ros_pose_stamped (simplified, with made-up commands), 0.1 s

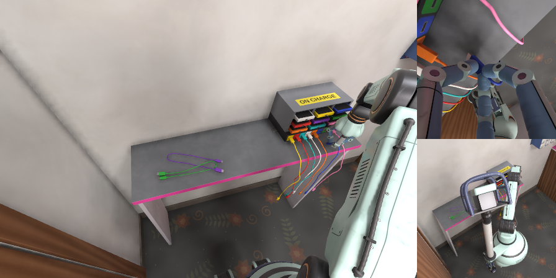R 392 -469 888, 0 1 -100, -99 -17 0, 6, tips 0 -21 146, 5 -1 143, -5 -1 143. Base. Head -15 50. Camera 47 190 1524, 62 -17 -77, -26 -97 0
pose: {position: {x: 0.3918, y: -0.4689, z: 0.8878}, orientation: {x: -0.765, y: 0.644, z: 0.004, w: 0.001}}
gripper: {position: 0.0055}
thumb: {thumb_x: 0.0000, thumb_y: -0.0213, thumb_z: 0.1464}
index: {index_x: 0.0055, index_y: -0.0011, index_z: 0.1431}
middle: {middle_x: -0.0053, middle_y: -0.0011, middle_z: 0.1432}
base: {forward: 0.0000, left: 0.0000, turn_left: 0.000}
head: {pan: -0.263, tilt: 0.873}

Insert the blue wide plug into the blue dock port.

pose: {position: {x: 0.3918, y: -0.4689, z: 0.8879}, orientation: {x: -0.765, y: 0.644, z: 0.004, w: 0.001}}
gripper: {position: 0.0000}
thumb: {thumb_x: 0.0000, thumb_y: -0.0163, thumb_z: 0.1464}
index: {index_x: 0.0015, index_y: 0.0019, index_z: 0.1421}
middle: {middle_x: -0.0013, middle_y: 0.0019, middle_z: 0.1422}
